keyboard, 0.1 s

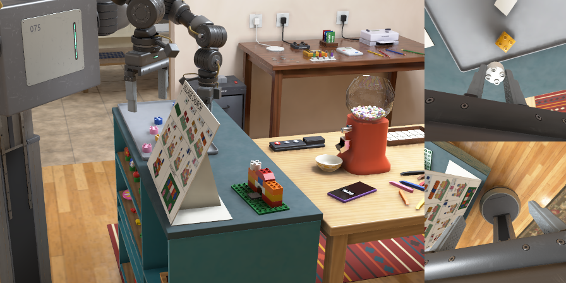R -144 441 1413, 0 100 0, -51 0 -86, 110. L -6 705 2056, 0 100 0, 24 0 97, 30. Base. Camera 803, 1 36 93, 100 -2 0

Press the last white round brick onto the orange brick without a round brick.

L> d9 r2 s22 e2 x30
